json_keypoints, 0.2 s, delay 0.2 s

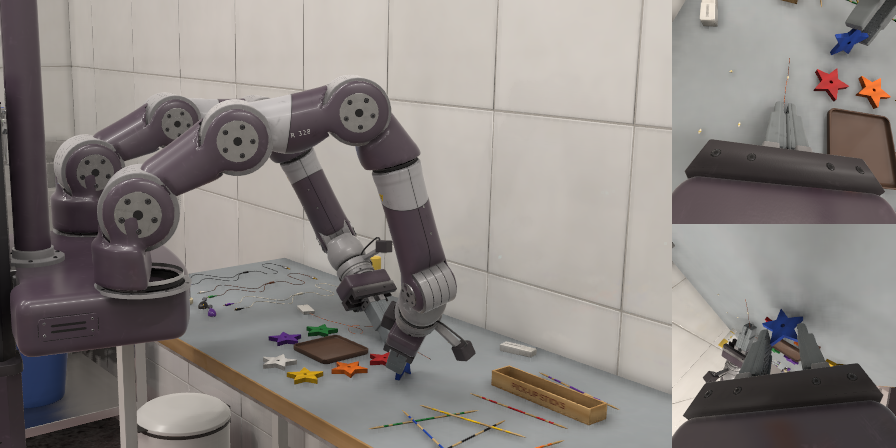R 484 -147 45, 18 69 -70, -69 -42 -59, 38. L 553 25 18, 15 -73 -67, -98 -21 0, 5. Base. Camera -220 -1452 569, 40 89 -21, 91 -41 0
{"right": {"points": [462.1, -229.2, 129.6, 504.1, -134.9, 62.1, 464.3, -159.0, 28.2]}, "left": {"points": [534.3, 112.9, 98.4, 540.8, 22.8, 18.4, 564.8, 27.8, 18.4]}, "base": [0.0, 0.0, 0.000]}

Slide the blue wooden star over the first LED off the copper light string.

{"right": {"points": [461.9, -229.5, 130.4, 502.0, -136.4, 61.2, 466.3, -158.0, 30.8]}, "left": {"points": [534.8, 111.0, 95.6, 542.6, 21.3, 15.5, 563.7, 25.7, 15.5]}}
